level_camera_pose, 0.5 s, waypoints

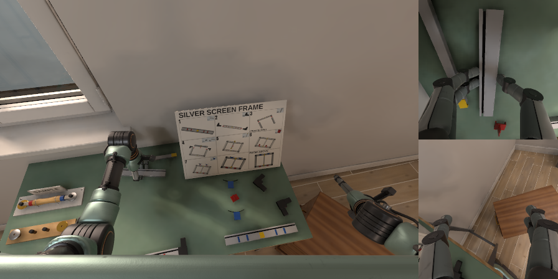R 484 648 212, 46 73 50, 63 13 -77, 126, tips 0 -75 146, 12 74 147, -12 74 147. L -288 784 360, 0 100 -1, -4 -1 -100, 28, tips 0 23 146, 12 -23 147, -12 -23 147. Base. Head 0 56. Camera 801, 0 83 56, 100 0 0
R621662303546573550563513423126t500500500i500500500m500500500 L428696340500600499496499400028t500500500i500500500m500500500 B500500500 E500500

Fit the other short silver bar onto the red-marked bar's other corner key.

L428693340500600499497499400011t500483494i500512496m500513496
